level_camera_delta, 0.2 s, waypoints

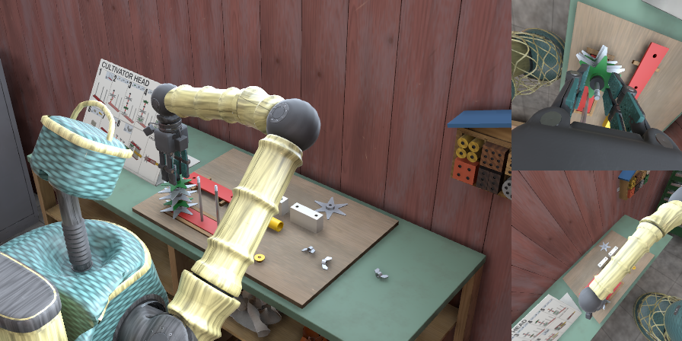R -258 1051 1636, 0 100 -1, 66 1 75, 36. Camera 1194, -2 54 84, 100 3 0

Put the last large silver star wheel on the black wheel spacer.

R500492500500500500500
